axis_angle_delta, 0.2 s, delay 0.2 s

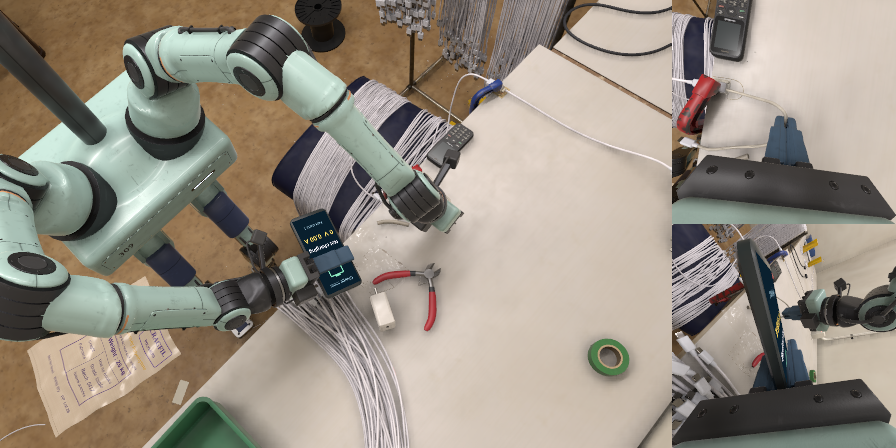R 405 156 107, 27 90 -34, 27 26 92, 13. L 469 367 42, 2 40 -91, 100 -1 2, 4. Camera 690 -8 986, -35 21 -91, 71 69 -12

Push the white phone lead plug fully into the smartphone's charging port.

right position: 0.0 0.0 0.0; rotation: 0.08 0.90 -0.44 0.1; gripper: 0.0
left position: 0.9 1.0 0.0; rotation: -0.35 -0.27 0.90 17.2; gripper: 0.5
